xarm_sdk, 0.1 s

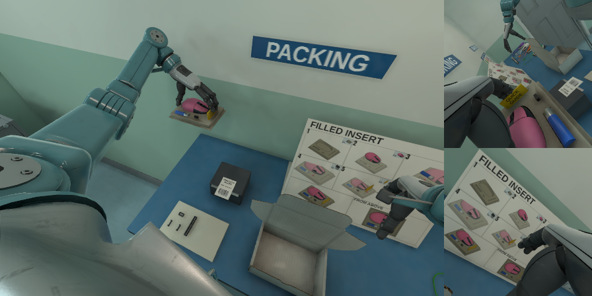R 469 -133 241, 0 0 -100, 100 0 0, 96, tips 15 -12 123, 21 106 124, 4 106 125. L 493 435 267, 3 -18 -98, -17 97 -19, 96, tips 17 28 114, 23 -116 118, 5 -115 121. Base. Head 36 47. Camera 110 47 636, 55 41 -73, 59 -81 0
right.set_servo_cartesian([469.3, -132.6, 240.7, -179.9, 0.1, 90.0])
right.set_gripper_position(850)
right.move_thumb(15.0, -12.0, 123.1)
right.move_index(21.2, 105.7, 124.2)
right.move_middle(4.0, 106.3, 125.3)
left.set_servo_cartesian([492.8, 434.8, 266.6, -169.3, 0.1, -170.3])
left.set_gripper_position(850)
left.move_thumb(16.8, 28.4, 114.4)
left.move_index(22.5, -116.1, 117.8)
left.move_middle(5.1, -115.1, 121.4)
base.move(0.0, 0.0, 0.0)
head.move(36.3, 46.6)

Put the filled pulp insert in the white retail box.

right.set_servo_cartesian([469.2, -132.7, 240.6, -180.0, 0.0, 90.0])
right.move_index(21.2, 105.6, 124.3)
left.set_servo_cartesian([492.8, 434.9, 285.7, -169.4, 0.1, -170.2])
left.move_thumb(13.8, 11.2, 121.3)
left.move_index(21.5, -83.1, 124.8)
left.move_middle(5.1, -91.3, 124.3)
